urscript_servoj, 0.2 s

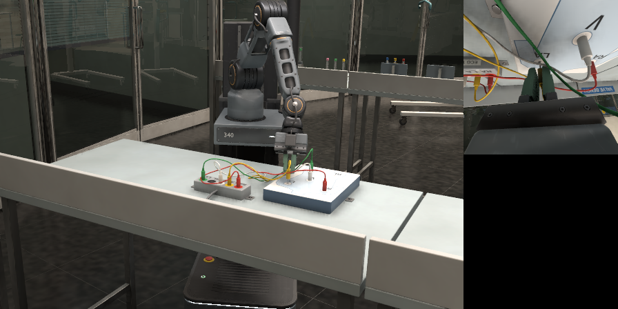R joints -26 38 111 -72 15 97, 539 178 82, 50 -4 -87, 6 100 -1, 10. Torso joints 544. Base. Camera 2110 188 598, -95 -11 -29, -12 99 1
servoj([-0.4480, 0.6605, 1.9314, -1.2517, 0.2644, 1.6894])
rq_move(228)
set_torso([0.544])
set_base([0.000, 0.000, 0.0000])

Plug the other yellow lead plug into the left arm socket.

servoj([-0.4484, 0.6744, 1.9285, -1.2931, 0.2611, 1.7327])
rq_move(255)
set_base([0.000, 0.000, 0.0003])
